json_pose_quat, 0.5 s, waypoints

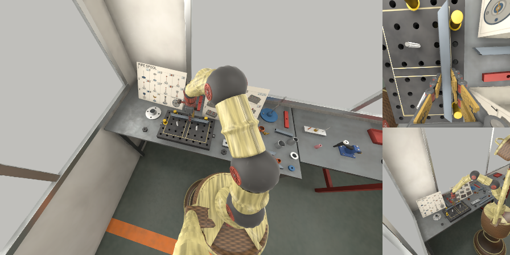R 585 239 69, -1 -1 -100, 98 -19 -1, 25. Base. Camera 46 200 890, 49 3 -87, 7 -100 0
{"arm": {"position": [0.585, 0.239, 0.069], "rotation": [0.001, -0.770, -0.638, 0.005], "gripper": 0.025}, "base": [0.000, 0.000, 0.000]}

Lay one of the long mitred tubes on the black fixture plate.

{"arm": {"position": [0.590, 0.238, 0.067], "rotation": [0.001, -0.770, -0.638, 0.004], "gripper": 0.013}}
